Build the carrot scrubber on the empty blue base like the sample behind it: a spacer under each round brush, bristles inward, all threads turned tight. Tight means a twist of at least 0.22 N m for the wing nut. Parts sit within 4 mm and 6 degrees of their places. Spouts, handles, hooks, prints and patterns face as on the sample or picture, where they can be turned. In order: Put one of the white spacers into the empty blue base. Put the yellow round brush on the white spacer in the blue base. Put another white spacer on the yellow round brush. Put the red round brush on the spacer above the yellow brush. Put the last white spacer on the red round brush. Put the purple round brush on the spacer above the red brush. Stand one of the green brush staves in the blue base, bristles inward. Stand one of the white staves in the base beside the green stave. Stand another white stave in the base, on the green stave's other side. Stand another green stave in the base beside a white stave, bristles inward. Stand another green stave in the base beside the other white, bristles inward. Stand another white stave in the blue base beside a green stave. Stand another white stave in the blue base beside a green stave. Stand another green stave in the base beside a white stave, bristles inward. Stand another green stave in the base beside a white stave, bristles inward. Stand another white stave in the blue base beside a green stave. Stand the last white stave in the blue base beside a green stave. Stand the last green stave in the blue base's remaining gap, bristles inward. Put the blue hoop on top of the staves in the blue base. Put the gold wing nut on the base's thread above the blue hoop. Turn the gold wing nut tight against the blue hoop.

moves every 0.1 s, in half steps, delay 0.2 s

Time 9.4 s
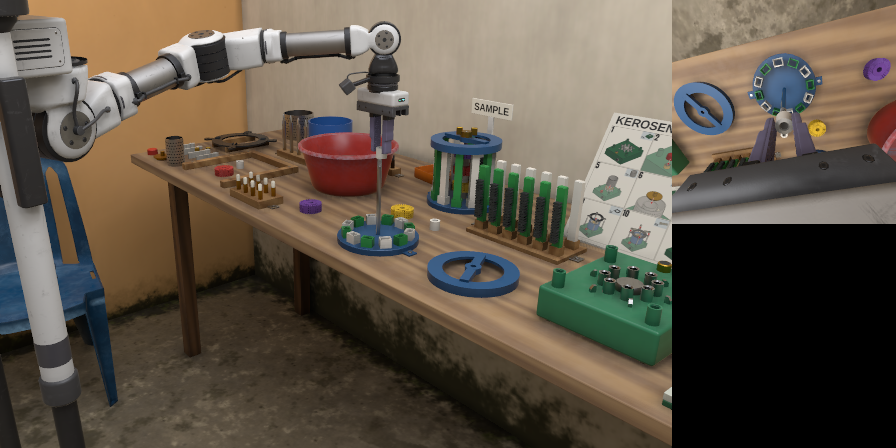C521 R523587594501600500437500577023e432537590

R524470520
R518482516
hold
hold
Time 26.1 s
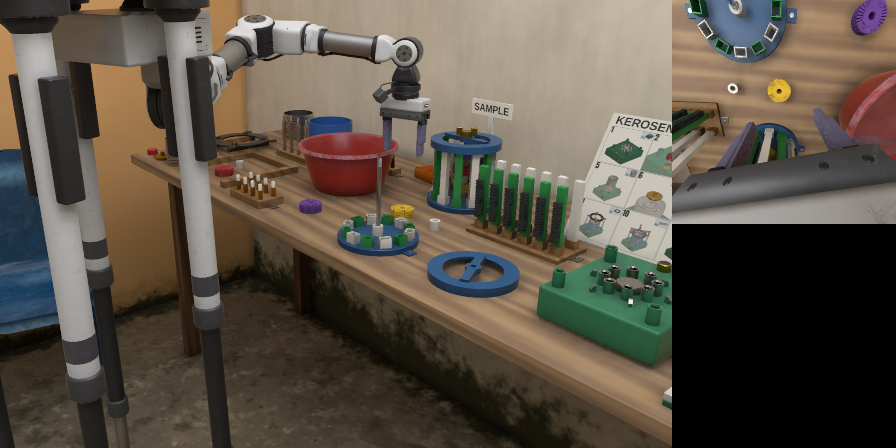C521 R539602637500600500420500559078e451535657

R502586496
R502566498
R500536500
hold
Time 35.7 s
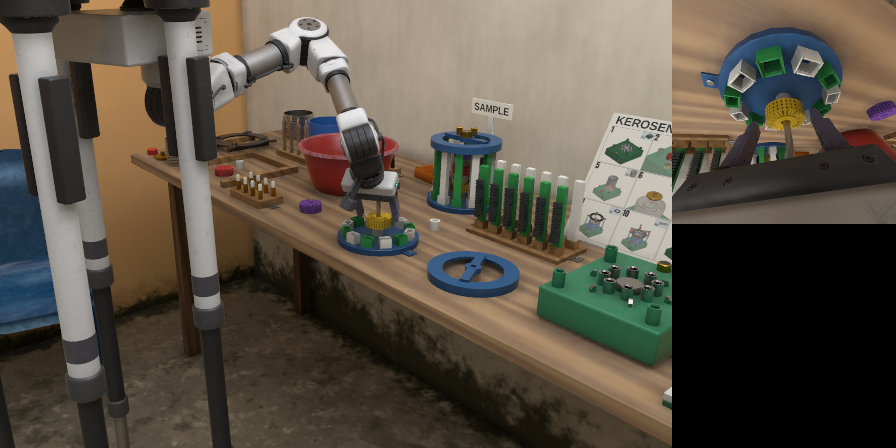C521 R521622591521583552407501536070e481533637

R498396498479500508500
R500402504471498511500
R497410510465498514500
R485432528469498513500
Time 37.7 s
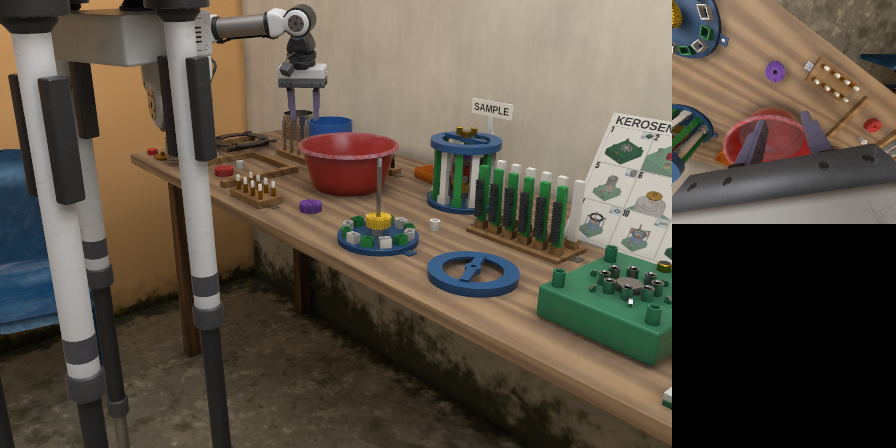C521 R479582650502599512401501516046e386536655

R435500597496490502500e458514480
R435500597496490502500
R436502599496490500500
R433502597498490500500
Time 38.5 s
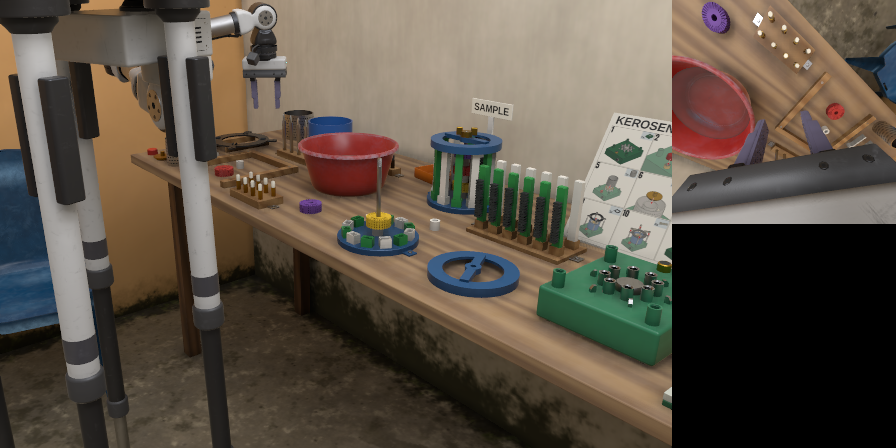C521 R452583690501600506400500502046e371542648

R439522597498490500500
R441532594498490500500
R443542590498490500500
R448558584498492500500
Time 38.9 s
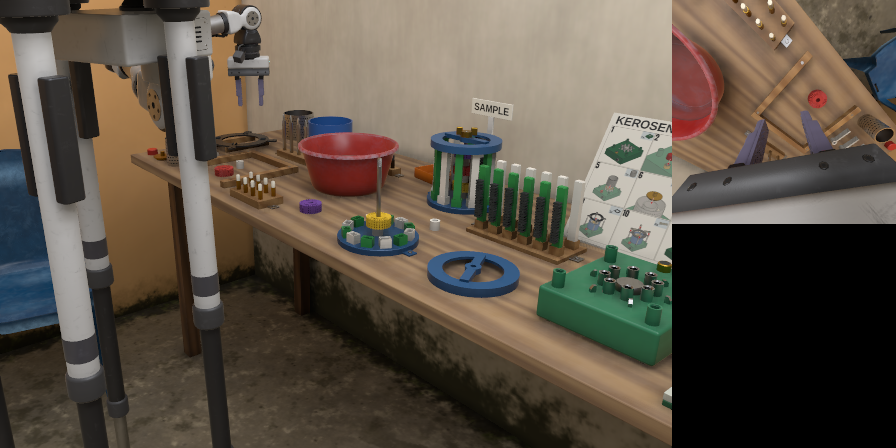C521 R437585713500600503400500493046e373541649

R452572577498492500500
R460588566498494500500
R469600553498494500500
R482612536
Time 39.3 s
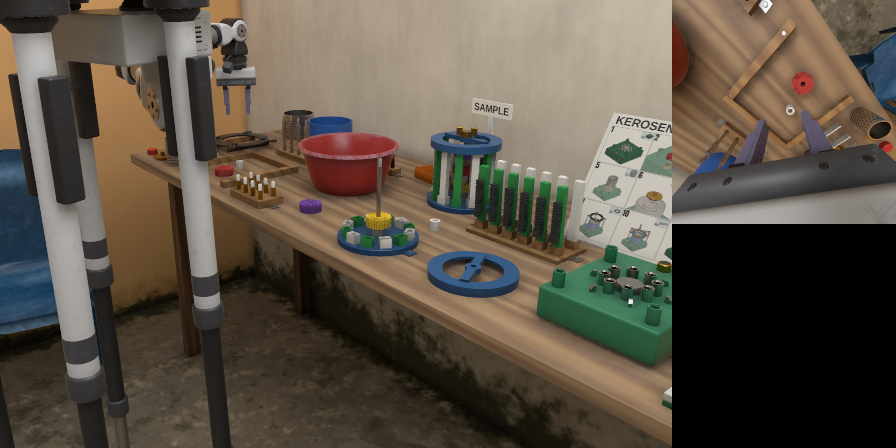C521 R425596731500600501401500487046e378547653

R492614521
R499602510
R502578504
R504544500
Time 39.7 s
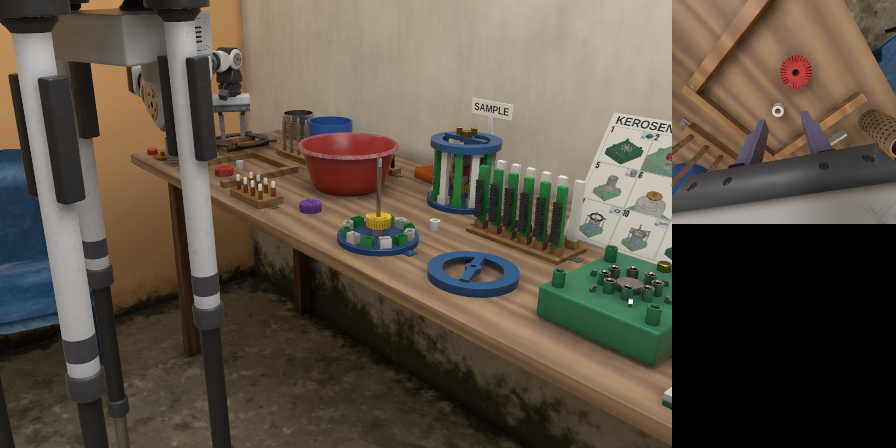C521 R420614739500600499401500485046e383558656

R502516500500498500500
R500500500
hold
hold
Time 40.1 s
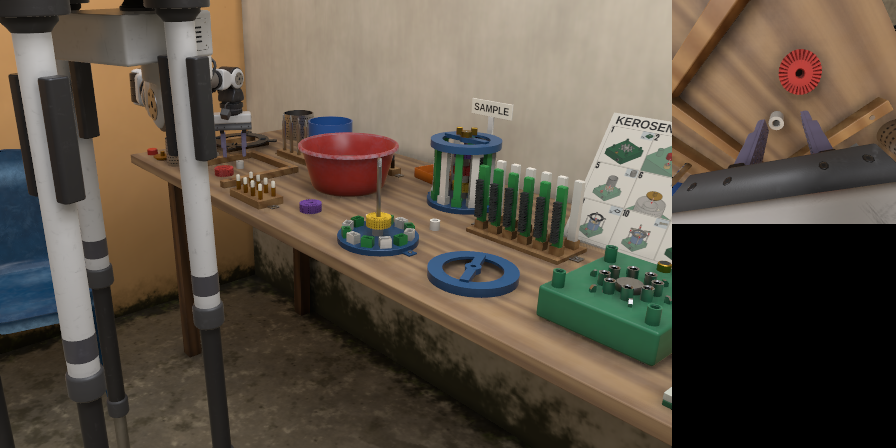C521 R420628739500600500401500484046e384563656

hold
R513512511
R524524522
R522540518
R509544507
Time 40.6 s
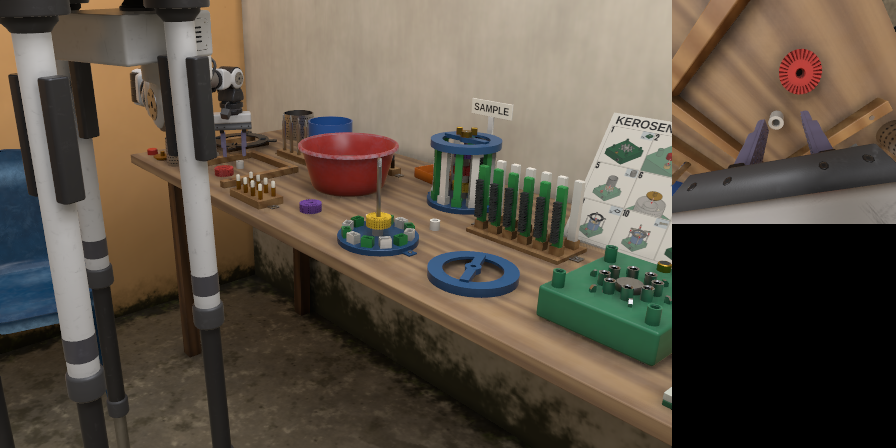C521 R420628740500600500401500484046e385563657

R500530502
hold
hold
hold
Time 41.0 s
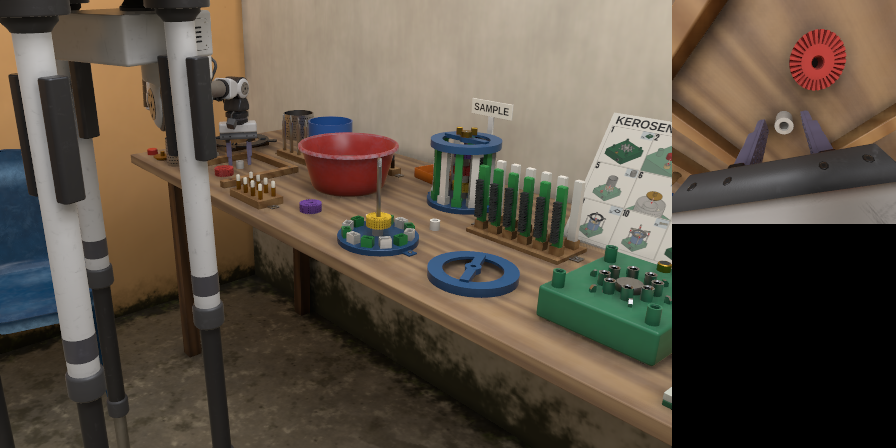C521 R423635743500600500401500484046e390567659

R500500500500500500490
R500498498
hold
hold
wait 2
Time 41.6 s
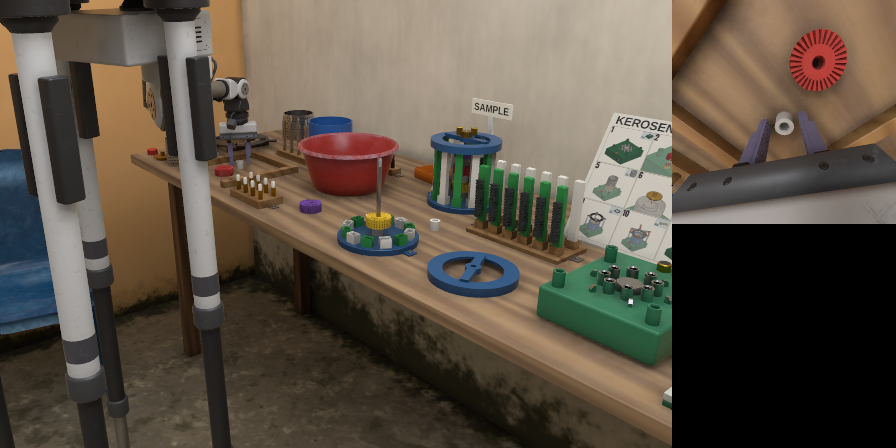C521 R424635742500600500401500484036e390567659

R500500500500500500464
hold
hold
hold
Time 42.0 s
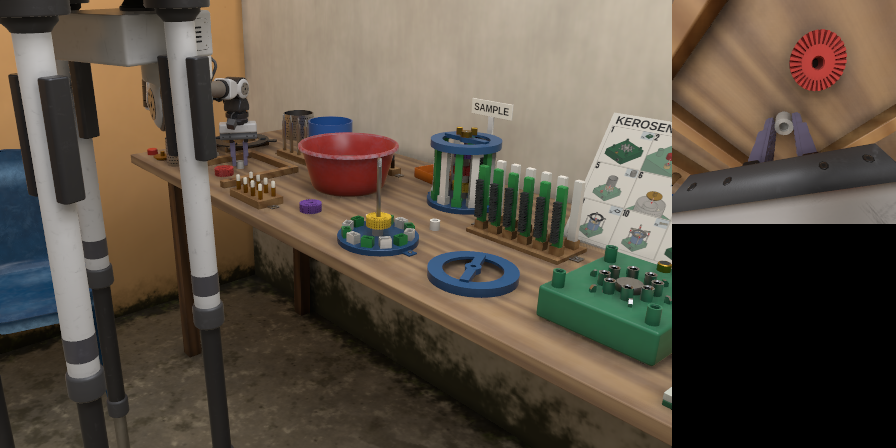C521 R424635742500600500401500484024e390567659

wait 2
R500468500
R500432500500502500500
R502400498500504500500
R505388491500508498500
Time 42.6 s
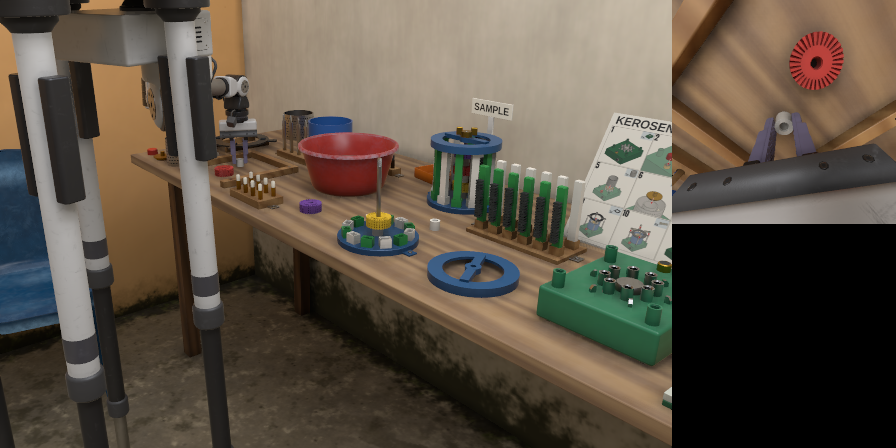C521 R424632742500600500401500484023e390566659

R512386481500510500500
R519388470500510500500
R530396457500510500500
R537404446500512500500
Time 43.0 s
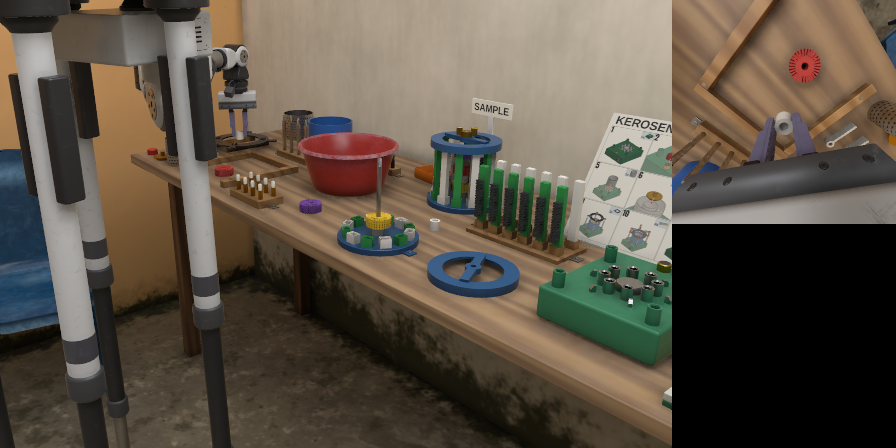C521 R425609740500600500401500490023e387555658

R546418433500512500500
R552430422500510500500
R560446414500510500500
R561460409498510500500e483486488
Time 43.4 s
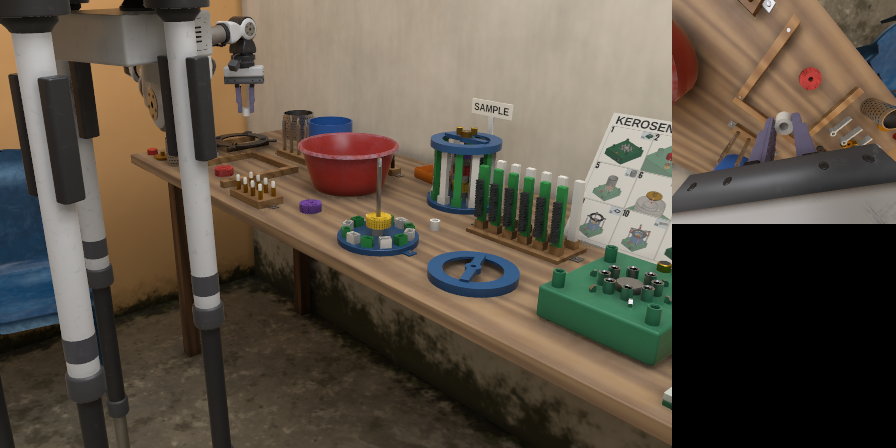C521 R434591728500600501400500497023e381545655

R565472407498510498500
R567480407498510498500
R567488405500508500500
R567494403500508500500
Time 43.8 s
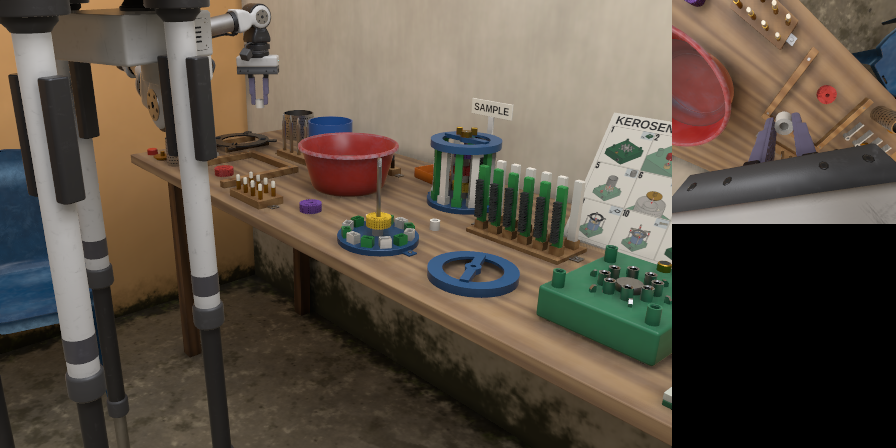C521 R447583709500600501400500505023e377541652

R569500403498508500500
R569500405498508500500
R569500405500508498500
R569500403500508498500
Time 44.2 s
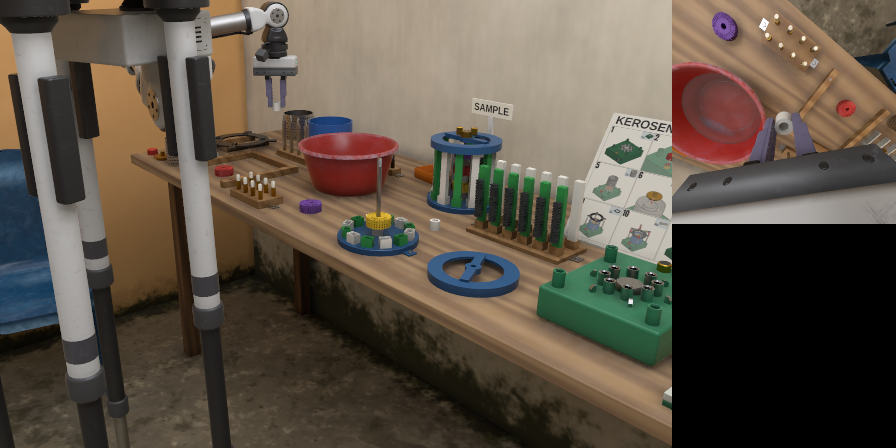C521 R460582689500600500401500510023e378538651

R567500403500508500500
R569500403498510500500
R569500405498508500500
R567500405498508498500
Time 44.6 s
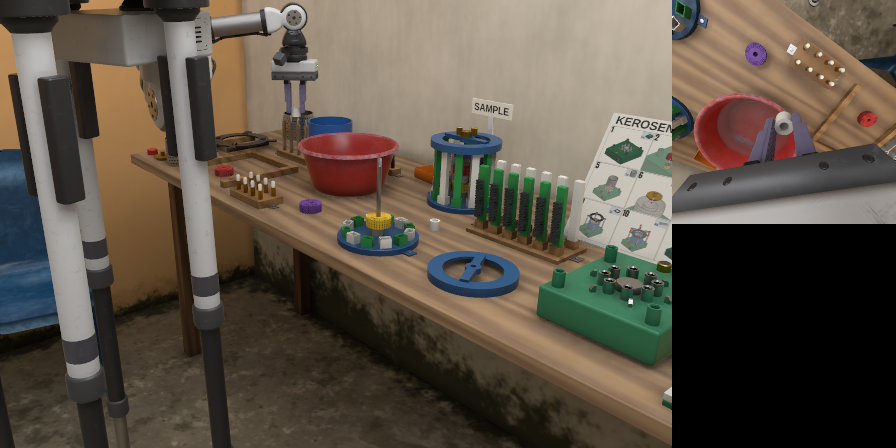C521 R474582669500600501401500516023e384536654

R567498403500508498500
R567500403500508500500
R569500403500508500500
R569500405500508500500
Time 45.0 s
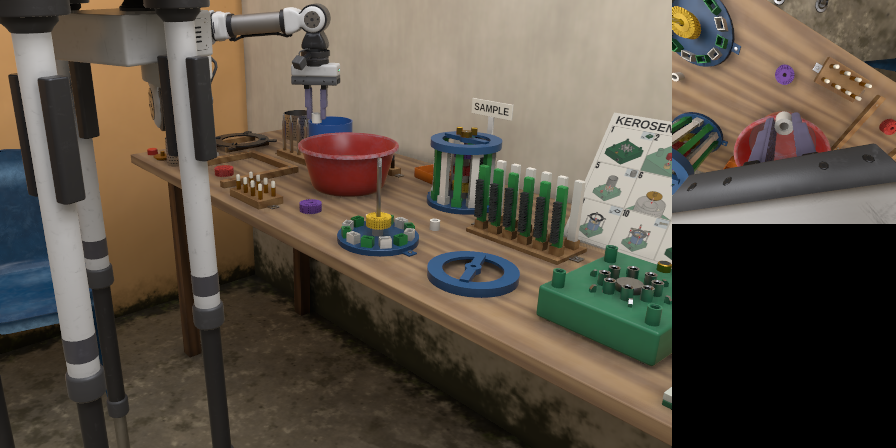C521 R488582649500600500402500522023e396533658

R567500405500508500500
R567500403498508500500
R567500403498508498500
R567500405500508498500
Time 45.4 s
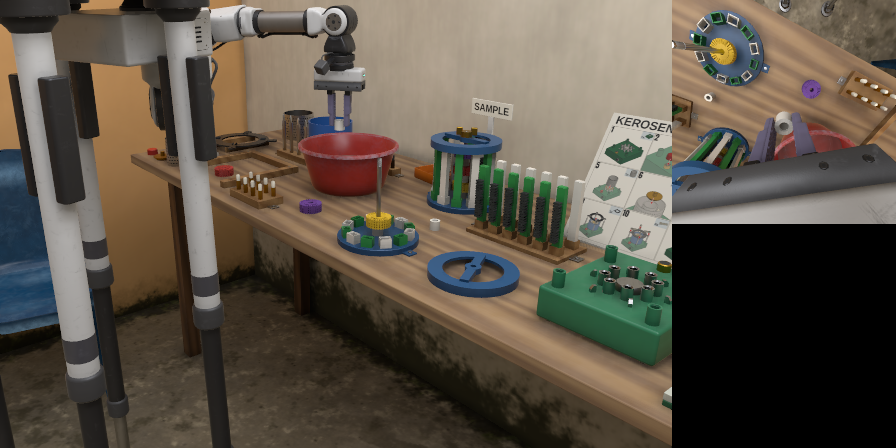C521 R502582629500600501404500527023e414529660

R567500403500510500500
R565500405500508500500e608502479
R556500420500506500500e599522482
R544500439498506498500
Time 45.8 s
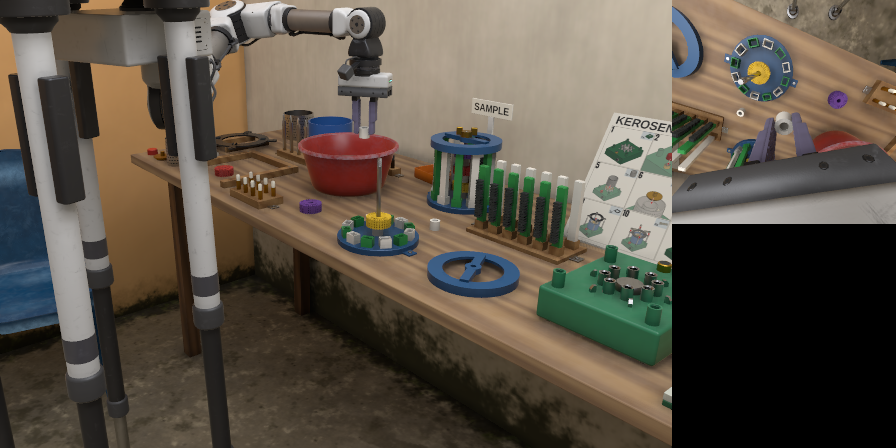C521 R516582609500600501406500533023e436526658

R525498465
R509500487
R500500498500500500500
hold
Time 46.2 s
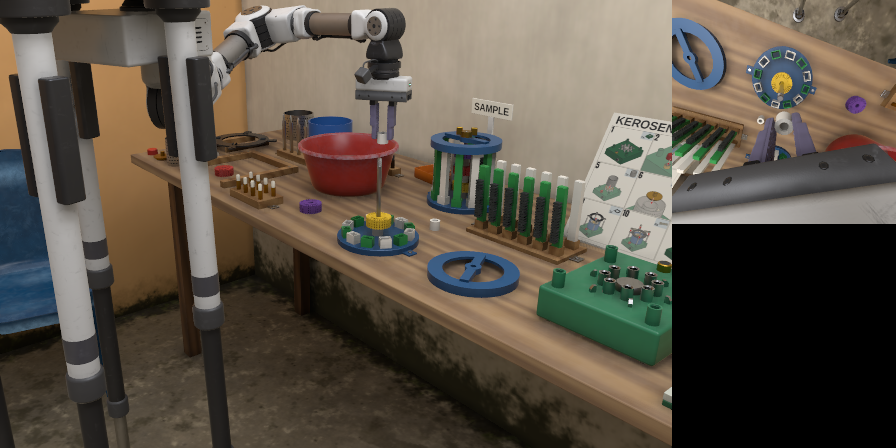C521 R524582598500600500407500536023e451529654

R500502498
R495510488
R490520477
R489524475
R492524481
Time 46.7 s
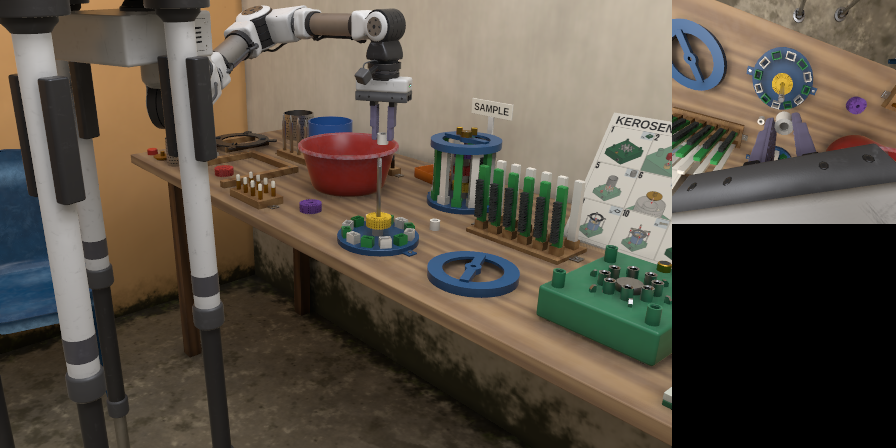C521 R523583597500600500407500536023e452529654

R497522490
R500520496
R500516498
R500514500
